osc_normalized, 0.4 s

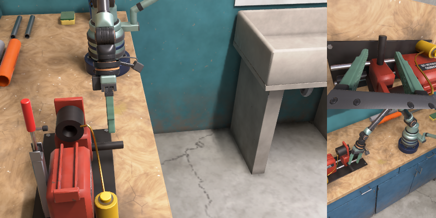R 523 -9 974, 37 -1 -93, 93 1 37, 57. Camera 1353 -18 1611, -80 15 -58, 16 99 2

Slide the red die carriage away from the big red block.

[0.128, -0.010, -0.324, 0.000, 0.000, 0.000, -0.43]
